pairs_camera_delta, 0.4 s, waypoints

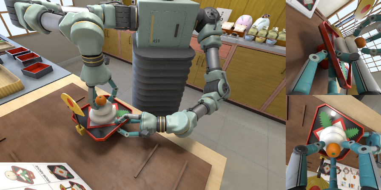R -155 18 520, -5 78 63, 76 43 -48, 51, tips 0 -33 146, 29 17 146, -29 16 147. L -96 111 548, -99 0 10, -7 -78 -62, 1, tips 0 8 145, 7 -7 147, -3 -7 146. Base. Camera 515, 5 -77 -63

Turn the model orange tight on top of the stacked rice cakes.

R: position x=+0 y=+0 z=+0 grip=-9 thumb thumb_x=+0 thumb_y=+4 thumb_z=+0 index index_x=-3 index_y=-3 index_z=+0 middle middle_x=+5 middle_y=-2 middle_z=+0 | L: position x=+0 y=+0 z=+0 rotation rx=+0.0 ry=+0.1 rz=+0.0 grip=+37 thumb thumb_x=+0 thumb_y=-28 thumb_z=-20 index index_x=-33 index_y=+23 index_z=-35 middle middle_x=+30 middle_y=+23 middle_z=-33 | base forward=+0 left=+0 turn_left=+0.0
